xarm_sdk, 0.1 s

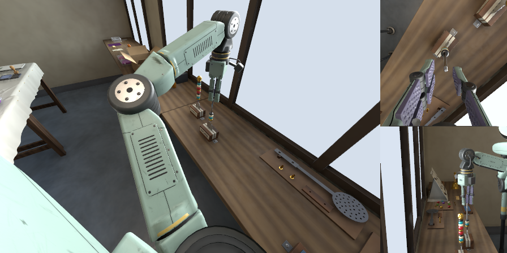R 741 208 1032, 0 0 -100, 99 14 0, 30. Base. Camera 228 41 1338, 64 36 -68, 49 -87 0
arm.set_servo_cartesian([740.5, 208.2, 1032.0, -180.0, 0.2, 98.0])
arm.set_gripper_position(210)
base.move(0.0, 0.0, 0.0)

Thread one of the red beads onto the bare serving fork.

arm.set_servo_cartesian([726.9, 167.2, 1062.0, -180.0, 0.2, 108.5])
base.move(-0.1, 0.0, 0.0)
